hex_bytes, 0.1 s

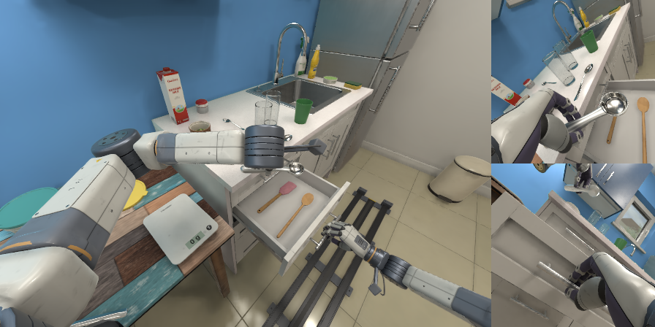R 315 663 337, -52 65 55, -46 -76 47, 0, tips 16 39 123, 21 53 125, 4 54 124, -12 56 120, -28 54 109. L 65 350 386, 9 98 18, 0 19 -98, 18, tips 15 -28 124, 24 -61 126, 6 -63 125, -10 -43 56, -22 -42 51. Base. Head 12 41. Camera 698, 0 66 75, 100 0 0

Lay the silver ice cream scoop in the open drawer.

800800800800800800FFF8008008008008008008008008008008008008008008008BA8148E88067F9796F60800800800800800800800800800800800800800800800800800800800800
